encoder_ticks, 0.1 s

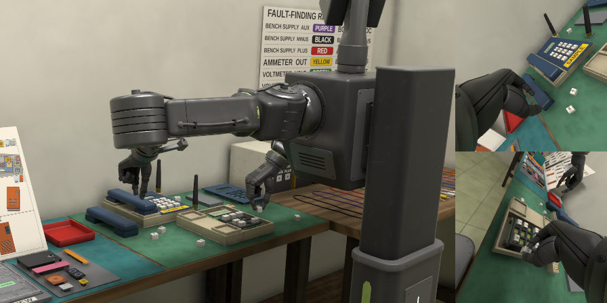R joints 84 38 -113 138 39 -48 48, 310 -9 60, -1 -1 -100, 37 93 -1, 2, tips 13 29 104, 13 50 105, 5 37 57, -8 34 51, -18 33 46. L joints 102 86 -116 133 52 -52 51, 428 291 117, 0 0 -100, -98 17 0, 12, tips 12 -22 105, 13 -57 106, 5 -36 62, -9 -34 55, -19 -34 49. Torso joints 699. Base. Camera -717 1120 526, 70 -68 -21, -69 -72 5
3008,2486,759,3620,2497,1499,2597,2,13,29,104,13,50,105,5,37,57,-8,34,51,-18,33,46,3211,3023,723,3564,2644,1458,2623,12,12,-22,105,13,-57,106,5,-36,62,-9,-34,55,-19,-34,49,699,0,0,2048

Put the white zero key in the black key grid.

2910,2405,820,3655,2352,1228,2894,0,13,35,102,14,45,103,5,37,57,-9,34,51,-18,33,46,3211,3023,724,3564,2644,1458,2623,12,12,-22,105,13,-56,106,5,-36,62,-9,-34,55,-19,-34,48,698,0,0,2048
